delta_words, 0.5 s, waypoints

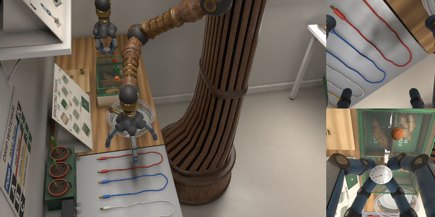R -292 1089 1623, -2 100 1, 83 2 -56, 34, tips 0 -28 178, 30 1 178, 0 25 178, -24 0 177. L -116 1194 1038, 0 100 0, -21 0 98, 195, tips 0 110 179, 110 0 179, 0 -110 179, -110 0 179. Base. Camera 2138, 2 69 73, 100 -2 0

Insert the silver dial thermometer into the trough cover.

R right 46 down 6 near 28 tipaway 0 close 15t500529482i457499471m502459471r538499473 L right 0 tipaway 0 B500500500
